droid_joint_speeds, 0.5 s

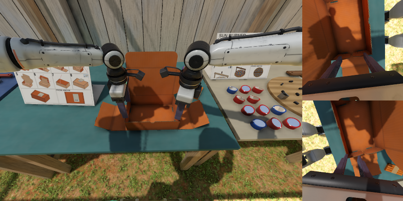R joints 107 32 -111 105 101 -75 0, 435 -123 109, 1 0 -100, 93 -36 1, 39. L joints 102 28 -109 94 99 -75 -26, 482 118 87, 2 0 -100, -100 -1 -2, 87. Torso joints 360. Base. Head 0 48. Camera 146 0 507, 67 0 -74, 0 -100 0

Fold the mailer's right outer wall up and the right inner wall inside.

[0.03, 0.53, -0.21, -0.22, -0.04, 0.01, 0.78, 0.69, 0.00, 0.00, 0.00, 0.00, 0.00, 0.00, 0.00, 0.31, 0.001, 0.000, 0.000, 0.000, 0.00, 0.00]
